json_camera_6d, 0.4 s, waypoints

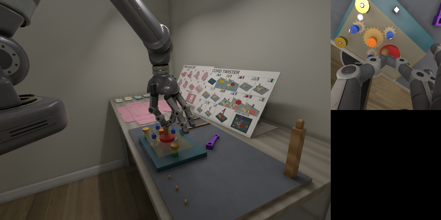R 0 43 630, 8 94 32, 86 10 -50, 0, tips 0 -9 175, 30 94 176, 0 7 177, -30 94 176. Base. Camera 374, -8 -95 -32
{"arm": {"position": [0.000, 0.043, 0.630], "rotation": [0.506, -0.313, 0.803, 0.859, 0.098, -0.503], "gripper": 0.000, "thumb": [0.000, -0.009, 0.175], "index": [0.030, 0.094, 0.176], "middle": [0.000, 0.007, 0.177], "ring": [-0.030, 0.094, 0.176]}, "base": [0.000, 0.000, 0.000]}

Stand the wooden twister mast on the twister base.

{"arm": {"position": [0.037, 0.017, 0.600], "rotation": [0.568, -0.307, 0.764, 0.819, 0.119, -0.561], "gripper": 0.000, "thumb": [0.000, 0.009, 0.166], "index": [0.030, 0.095, 0.177], "middle": [0.000, -0.021, 0.161], "ring": [-0.030, 0.094, 0.176]}, "base": [0.000, 0.000, 0.000]}
